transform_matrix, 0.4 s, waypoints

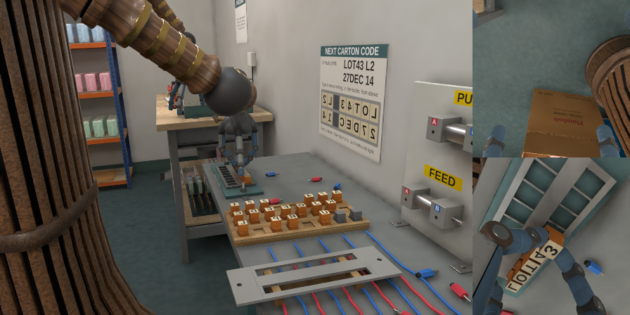R 415 348 883, 0 -1 -100, 100 2 0, 15, tips 0 -17 178, 116 0 177, -1 17 178, -116 0 177. L 211 744 1022, 0 0 -100, 93 -38 0, 195, tips 0 110 179, 110 0 179, 0 -110 179, -110 0 179. Base. Camera 413 -862 1271, -1 96 -30, 100 -1 -5
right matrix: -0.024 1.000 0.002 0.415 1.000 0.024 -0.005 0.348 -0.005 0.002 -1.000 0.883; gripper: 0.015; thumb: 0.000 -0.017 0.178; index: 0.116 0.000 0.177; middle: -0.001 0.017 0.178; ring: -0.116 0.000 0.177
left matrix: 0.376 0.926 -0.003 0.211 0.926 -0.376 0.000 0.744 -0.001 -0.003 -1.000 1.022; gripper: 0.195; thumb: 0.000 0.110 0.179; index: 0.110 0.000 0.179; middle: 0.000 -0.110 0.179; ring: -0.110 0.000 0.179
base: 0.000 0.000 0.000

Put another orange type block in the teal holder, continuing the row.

right matrix: -0.025 1.000 0.003 0.415 1.000 0.025 -0.004 0.348 -0.004 0.002 -1.000 0.878; gripper: 0.000; thumb: 0.000 -0.007 0.172; middle: 0.002 0.001 0.169
left matrix: 0.377 0.926 -0.003 0.211 0.926 -0.377 0.001 0.744 0.000 -0.003 -1.000 1.023
